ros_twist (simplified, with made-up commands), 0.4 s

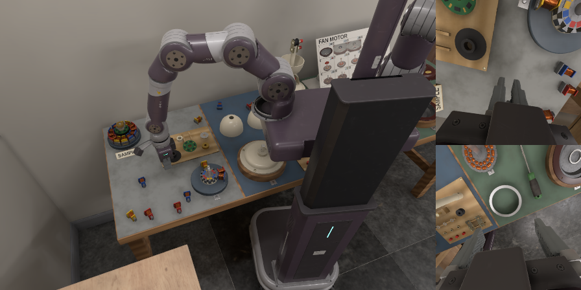R 232 -332 248, 0 0 -100, 0 -100 0, 94. L 83 566 80, 1 -1 -100, -94 -33 0, 15. Base. Camera -665 402 967, 68 -3 -73, -8 -100 -3

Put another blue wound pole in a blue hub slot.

right_twist: {linear: {x: 0.000, y: 0.000, z: 0.000}, angular: {x: 0.00, y: 0.00, z: 0.00}}
right_gripper: {position: 0.094}
left_twist: {linear: {x: -0.039, y: 0.230, z: -0.022}, angular: {x: 0.01, y: 0.01, z: 0.10}}
left_gripper: {position: 0.015}
cmd_vel: {linear: {x: 0.000, y: 0.000}, angular: {z: 0.000}}
